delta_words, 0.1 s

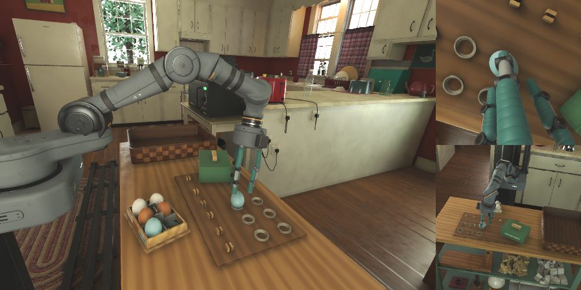R 83 365 599, -13 97 -21, -99 -13 4, 54. Base. Camera 434, 1 35 94, 100 -4 0

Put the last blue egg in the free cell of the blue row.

R left 2 up 1 away 8 tipnear 9 cw 1 tipright 3
